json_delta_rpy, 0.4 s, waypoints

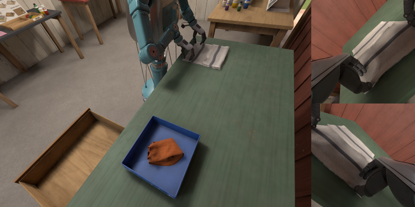R 332 -114 818, 6 0 -100, 100 0 6, 30, tips 15 23 124, 21 68 125, 4 69 125. L 329 116 817, 5 0 -100, -100 1 -5, 30, tips 15 -23 124, 21 -69 125, 4 -68 125. Base. Camera 657 -988 1437, -39 50 -77, 85 51 -10

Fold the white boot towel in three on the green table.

{"right": {"position": {"x": 4.6, "y": 0.1, "z": -3.1}, "rotation": {"roll": -0.1, "pitch": -0.2, "yaw": 0.0}, "grip": 0.19, "thumb": {"thumb_x": -0.2, "thumb_y": 6.2, "thumb_z": 0.1}, "index": {"index_x": 0.0, "index_y": -7.2, "index_z": 0.0}, "middle": {"middle_x": 0.0, "middle_y": -6.9, "middle_z": 0.0}}, "left": {"position": {"x": 4.8, "y": 0.3, "z": -3.0}, "rotation": {"roll": 0.1, "pitch": -0.1, "yaw": 0.1}, "grip": 0.20, "thumb": {"thumb_x": 0.1, "thumb_y": -4.7, "thumb_z": 0.0}, "index": {"index_x": 0.0, "index_y": 5.0, "index_z": 0.0}, "middle": {"middle_x": 0.0, "middle_y": 7.2, "middle_z": 0.0}}, "base": {"forward": 0.1, "left": 0.0, "turn_left": 0.0}}
